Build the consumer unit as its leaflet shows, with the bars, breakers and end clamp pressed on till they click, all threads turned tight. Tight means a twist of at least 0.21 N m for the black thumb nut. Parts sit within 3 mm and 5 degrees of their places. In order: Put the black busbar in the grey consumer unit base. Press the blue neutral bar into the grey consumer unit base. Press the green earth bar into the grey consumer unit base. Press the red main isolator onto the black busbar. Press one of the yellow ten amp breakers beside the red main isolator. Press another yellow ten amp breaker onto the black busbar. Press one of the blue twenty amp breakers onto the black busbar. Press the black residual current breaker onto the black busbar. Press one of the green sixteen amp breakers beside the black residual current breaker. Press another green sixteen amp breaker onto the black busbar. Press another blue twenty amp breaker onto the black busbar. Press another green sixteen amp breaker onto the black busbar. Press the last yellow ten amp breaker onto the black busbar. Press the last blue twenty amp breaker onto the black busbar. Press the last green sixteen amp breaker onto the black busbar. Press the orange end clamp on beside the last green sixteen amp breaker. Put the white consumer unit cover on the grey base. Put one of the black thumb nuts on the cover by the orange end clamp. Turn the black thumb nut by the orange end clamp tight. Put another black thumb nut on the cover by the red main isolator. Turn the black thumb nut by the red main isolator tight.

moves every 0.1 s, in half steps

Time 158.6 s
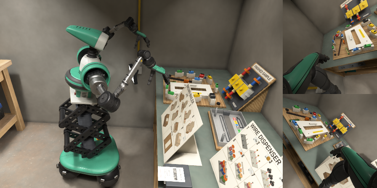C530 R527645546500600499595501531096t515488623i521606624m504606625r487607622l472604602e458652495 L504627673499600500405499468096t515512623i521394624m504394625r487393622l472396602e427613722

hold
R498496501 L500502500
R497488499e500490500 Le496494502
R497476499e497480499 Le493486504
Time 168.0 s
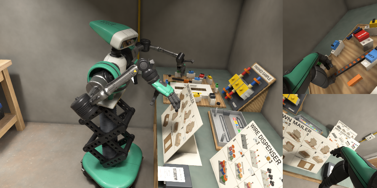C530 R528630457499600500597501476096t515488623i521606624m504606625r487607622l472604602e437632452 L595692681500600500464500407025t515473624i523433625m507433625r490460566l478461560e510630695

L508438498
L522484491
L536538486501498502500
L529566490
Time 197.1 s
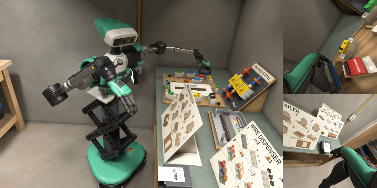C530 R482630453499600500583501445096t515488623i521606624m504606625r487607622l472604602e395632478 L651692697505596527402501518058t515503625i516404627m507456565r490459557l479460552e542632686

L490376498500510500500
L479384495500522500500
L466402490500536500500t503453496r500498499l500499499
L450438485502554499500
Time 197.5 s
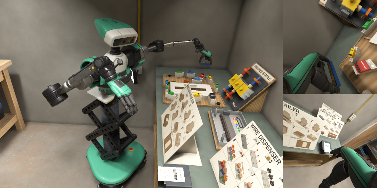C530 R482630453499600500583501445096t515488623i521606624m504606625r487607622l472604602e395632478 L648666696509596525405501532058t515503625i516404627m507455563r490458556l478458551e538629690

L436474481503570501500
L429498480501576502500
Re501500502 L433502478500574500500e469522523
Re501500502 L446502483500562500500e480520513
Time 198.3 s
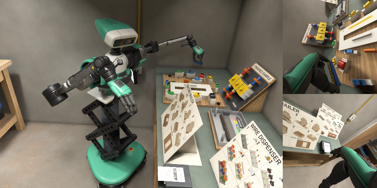C530 R482630453499600500583501445096t515488623i521606624m504606625r487607622l472604602e395632478 L630662690524596514449500586058t515503625i516404627m507455563r490457556l478458551e528634697

hold
hold
B502499495
B504497484
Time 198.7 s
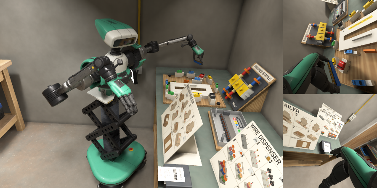C530 R481630453499600500583501445096t515488623i521606624m504606625r487607622l472604602e395632478 L630663689524596514449500586058t515503625i516404627m507455563r490457556l478458551e529634697

B508495470
Lt504453496i501543498 B511493457
B515491446
B517489437
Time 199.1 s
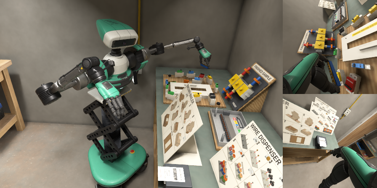C530 R467630445499600500577501436096t515488623i521606624m504606625r487607622l472604602e384632480 L641663664525596511459501591059t516503625i514405626m507455563r490457556l478458551e542634683

B519488429
B520486423
B521485419
B521485418
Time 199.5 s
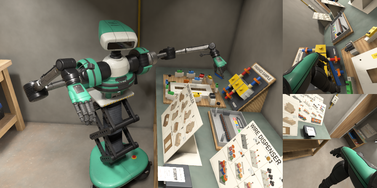C530 R439630436499600500561501421096t515488623i521606624m504606625r487607622l472604602e364632487 L655663612527596505479500598059t517504625i513405626m507455563r490457556l478458551e561634652

Lt500453496i504543498 B521486419
B520487422
B519487428
B517489435
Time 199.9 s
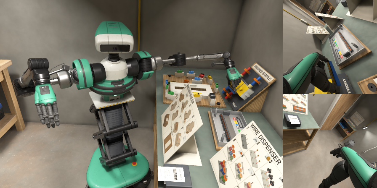C530 R407630432499600501542501409096t515488623i521606624m504606625r487607622l472604602e346632499 L657663557528596500501500600059t516503625i514405626m507455563r490457556l478458551e574634616

B515490445
B512493456
B509494468
B505497481
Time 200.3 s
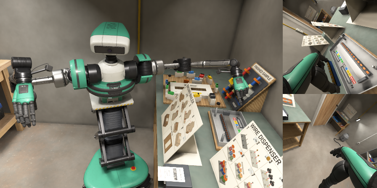C530 R388631433499600501530501405096t515488623i521606624m504606625r487607622l472604602e336632507 L652663524527596496515500599059t516503625i514405626m507455563r490457556l478458551e578634594

hold
Lt500453496i504543498
hold
hold
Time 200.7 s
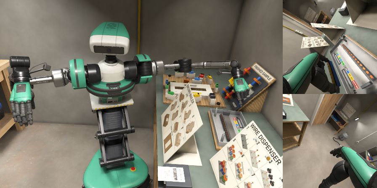C530 R386630434499600501529501404096t515488623i521606624m504606625r487607622l472604602e335632508 L651663521527596495516500599058t514503624i515404627m507455563r490457556l478458551e578634592

hold
L507518496
L518542495
L530576494501498502500t504453496
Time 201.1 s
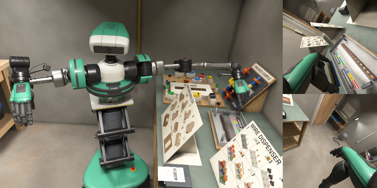C530 R386630434499600501529501404096t515488623i521606624m504606625r487607622l472604602e335632508 L652665521527596495516500599058t513503624i516404627m507455563r490457556l478458551e579634591

L540598491
L541608488499498503500
L537604490498498501500
L524586494t505453496
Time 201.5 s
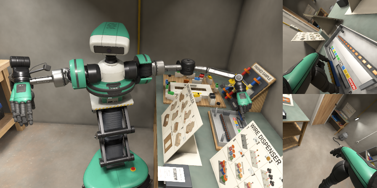C530 R386630434499600501529501404096t515488623i521606624m504606625r487607622l472604602e335632508 L660687519525597496514501599058t513503624i516404627m507455563r490457556l478458551e581633581

L511562499501498497500
L503532501
hold
hold
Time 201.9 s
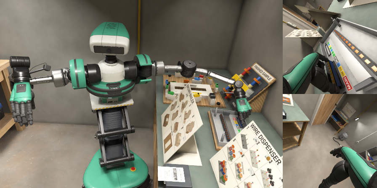C530 R386630434499600501529501404096t515488623i521606624m504606625r487607622l472604602e335632508 L662696519526596496514500599058t515503625i516404627m507455563r490457556l478458551e581634578

hold
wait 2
L499502503
L497504504499500498500
L497508504t505453496i501543498
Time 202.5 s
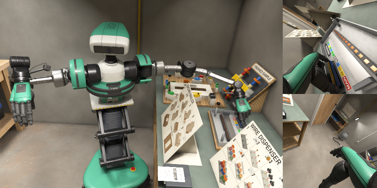C530 R386630434499600501529501404096t515488623i521606624m504606625r487607622l472604602e335632508 L662696519527596496514500599058t515503625i516404627m507455563r490457556l478458551e581634578

L499508503
L500508500
L500508500
hold
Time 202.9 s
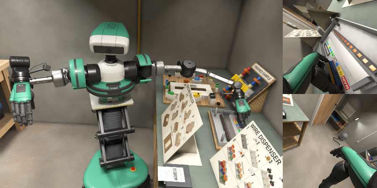C530 R386630434499600501529501404096t515488623i521606624m504606625r487607622l472604602e335632508 L662697520527596496514500599059t515503625i514405626m507455563r490457556l478458551e581634579

L500506500
hold
hold
L502500499499502498500
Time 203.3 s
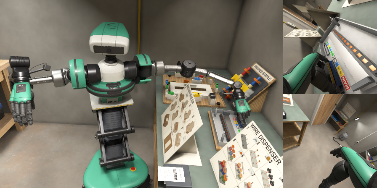C530 R386630434499600501529501404096t515488623i521606624m504606625r487607622l472604602e335632508 L662697519527596496514500599059t515503625i514405626m507455563r490457556l478458551e581634578

L502496499499504498500
L502498499t502453496
L500504500
L500508500
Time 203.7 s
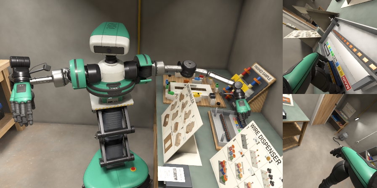C530 R386630434499600501529501404096t515488623i521606624m504606625r487607622l472604602e335632508 L662697519528596496515500599059t516504625i514405626m507455563r490457556l478458551e581634578

L500508500
L500506500
L500506500502500499500
hold
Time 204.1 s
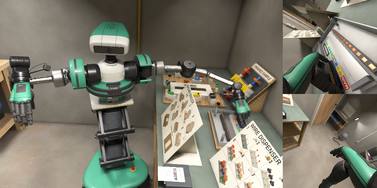C530 R386630434499600501529501404096t515488623i521606624m504606625r487607622l472604602e335632508 L662698519528596496516500599059t516504625i514405626m507455563r490457556l478458551e581635578

Lt501453496i504543498
L500504500
L500514500
L500524500
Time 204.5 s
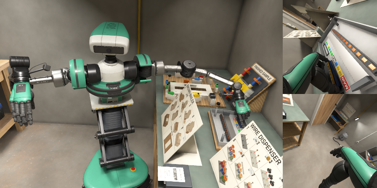C530 R386630434499600501529501404096t515488623i521606624m504606625r487607622l472604602e335632508 L662699519529596496515500599059t513503624i515404627m507455563r490457556l478458551e581635578

L501532502
L503538501
hold
L504532500
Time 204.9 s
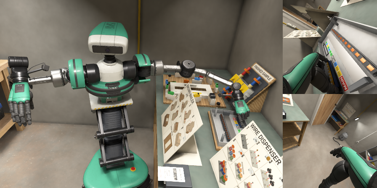C530 R384631434500600500529501404096t515488623i521606624m504606625r487607622l472604602e335632508 L661699519529595495514501599059t511504624i513405626m507455563r490457556l478458551e581635577

L504514500
L504494500
L504492500
hold
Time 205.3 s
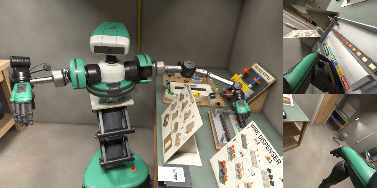C530 R386630434499600501529501404096t515488623i521606624m504606625r487607622l472604602e335632508 L662698519528596496515500599059t515504624i516405627m507455563r490457556l478458551e581635578

L498494501
hold
Lt501452496
Lt500464499i501532500
Lt500488502i500511502
Lt500501500i500499500
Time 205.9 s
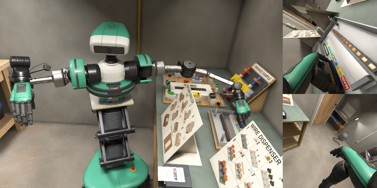C530 R386630434499600501529501404096t515488623i521606624m504606625r487607622l472604602e335632508 L662698519528596496515500599060t515504624i516403626m507455563r490457556l478458551e581635578

Lt500501500
Lt500502500i500499500
Lt500502500
Lt500502500i500498500
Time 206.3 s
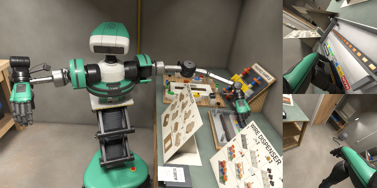C530 R386630434499600501529501404096t515488623i521606624m504606625r487607622l472604602e335632508 L662698519528596496515500599064t515508624i516402626m507455563r490457556l478458551e581635579

hold
hold
Lt500501500i500498500m500501504r500501502l500501501
Lt500502499i499497499m500501507r500502506l501502505
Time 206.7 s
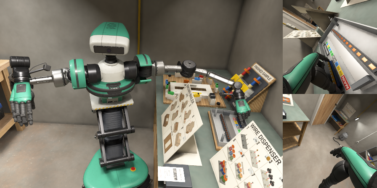C530 R386630434499600501529501404096t515488623i521606624m504606625r487607622l472604602e335632508 L662698519528596496515500599067t515509624i516399625m507456565r490458557l478458551e581635579

Lm500501507r500501505l500502503
Li499497499m500500506r500501503l501502505
Lm500500504r500500502l501501504
Li500497499m500500503r500500502
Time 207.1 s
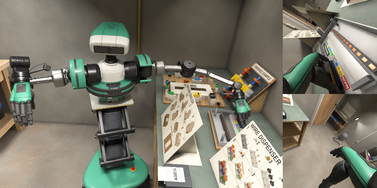C530 R386630434499600501529501404096t515488623i521606624m504606625r487607622l472604602e335632508 L662698519528596496515500599069t515511623i515397625m507457573r490459562l479461557e581635579

Lr500500502
Lr500500502l500500502
Lr500500502
L500496500
L500474500r500501501
L500446500r500501501
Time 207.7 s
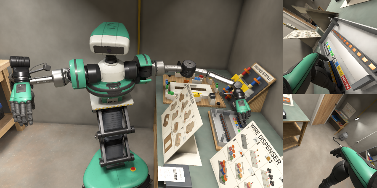C530 R386630434499600501529501404096t515488623i521606624m504606625r487607622l472604602e335632508 L662696519528596496516499599069t515511623i515396624m507457574r490459565l479461560e581634579

L498410501
L495384503500498500500
L486368507500494500500
L477366512499488498500
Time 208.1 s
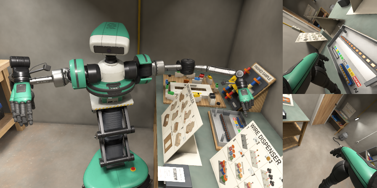C530 R386630434499600501529501404096t515488623i521606624m504606625r487607622l472604602e335632508 L661675519529596496514500599069t515511623i515396624m507457574r490460566l479461560e580632583

L464370518499480498500
Re502500499 L451376523500472496500e485518550
Re502500499 L430394529502462495500e478534563
L409416537501452493500e469542567
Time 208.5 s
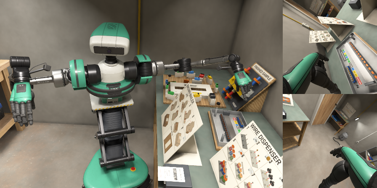C530 R386631434499600501529501404096t515488623i521606624m504606625r487607622l472604602e335632508 L651650524532595502495500600069t515511623i515396624m507457574r490460566l479461560e577635595

L392438544503442492500e464540570
Re499498503 L381456547503436492500e464534561
L376476547504432491500e467524550
L378490547507434492500e474514538
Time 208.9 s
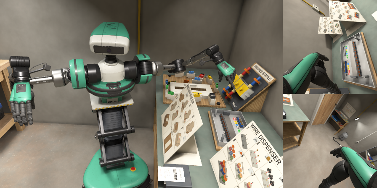C530 R386630434499600501529501404096t515488623i521606624m504606625r487607622l472604602e335632509 L628639534536592517453502588069t515511623i515396624m507457574r490460566l479461560e570643608

L400500537507444496500e486506521
L426504527506458499500
L460504514504478500500
hold
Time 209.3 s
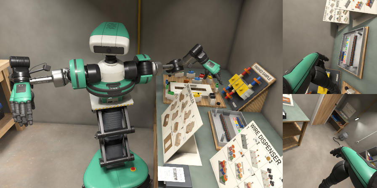C530 R386630434499600501529501404096t515488623i521606624m504606625r487607622l472604602e335632509 L612638541532590530429502570069t515511623i515396624m507457574r490460566l479461560e568643611

hold
hold
L499502498501500502500
hold
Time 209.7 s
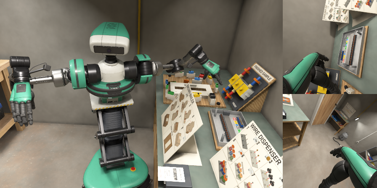C530 R386630434499600501529501404096t515488623i521606624m504606625r487607622l472604602e335632509 L612639541531590531428501570069t515511623i515396624m507457574r490460566l479461560e568643611

B500500502
B500499509
B500499520
B501498531
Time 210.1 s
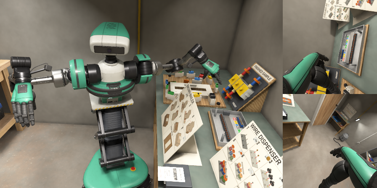C530 R389630432499600501531501405096t515488623i521606624m504606625r487607622l472604602e336632506 L613639545530590532427501568069t515511623i515396624m507457574r490460566l479461560e567643614

B501497542
B501496552
B501496562
B502495569
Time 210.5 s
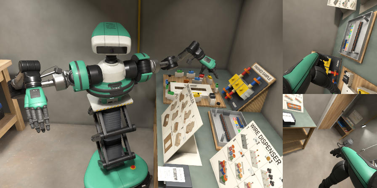C530 R407630424499600501544501410096t515488623i521606624m504606625r487607622l472604602e345632489 L613639567526590535418501557069t515511623i515396624m507457574r490460566l479461560e558643628

B502495575
B502494580
B502494583
B502494585
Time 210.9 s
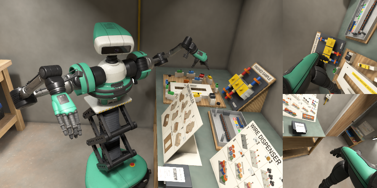C530 R438630416499600500563501422096t515488623i521606624m504606625r487607622l472604602e362632466 L606639601517590540407501538069t515511623i515396624m507457574r490460566l479461560e539643649

B502495584
B502494583
B502494579
B502495575
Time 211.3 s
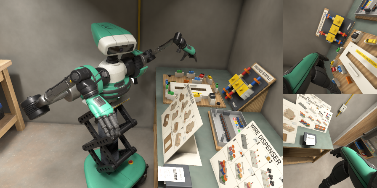C530 R471630415499600500579501439096t515488623i521606624m504606625r487607622l472604602e386632446 L592639634507590543401501515069t515511623i515396624m507457574r490460566l479461560e515643665

B502496568
B502496560
B502496551
B501497541
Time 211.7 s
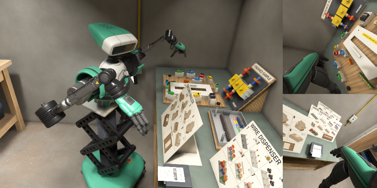C530 R496630420499600500589501454096t515488623i521606624m504606625r487607622l472604602e407632435 L577639656500590544400501497069t515511623i515396624m507457574r490460566l479461560e495643673

B500498530
B500499519
hold
hold
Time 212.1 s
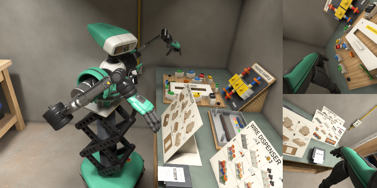C530 R504630422499600500591501460096t515488623i521606624m504606625r487607622l472604602e414632432 L570639664497590543400501491069t515511623i515396624m507457574r490460566l479461560e488643676

hold
hold
hold
L500502500t500499501
